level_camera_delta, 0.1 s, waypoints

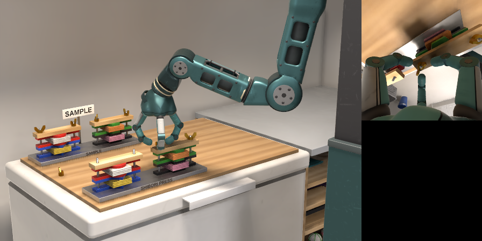R -61 514 1545, 0 100 0, 92 0 -39, 42, tips 0 -29 137, 25 15 136, -25 14 137. Base. Camera 618, 0 27 96, 100 1 0

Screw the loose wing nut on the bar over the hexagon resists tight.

R500501499500500500492t500505500i496498500m505497500 B501500500
